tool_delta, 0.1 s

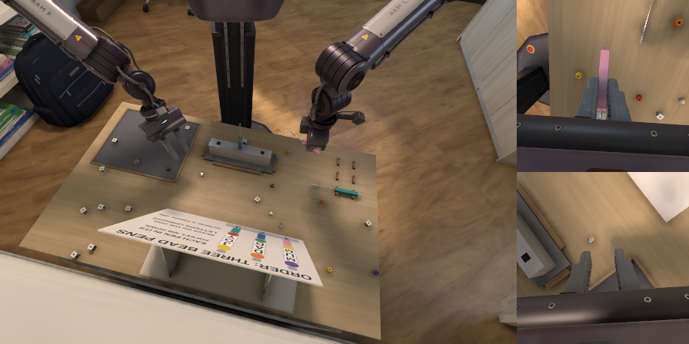R -198 609 418, 35 87 -35, -71 0 -71, 28. L 184 576 433, 3 99 12, -14 12 -98, 11. Base. Camera 786, 5 86 50, 100 -5 0

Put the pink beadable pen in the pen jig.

R484551498491500516500 L442501498504472502489 B500500500
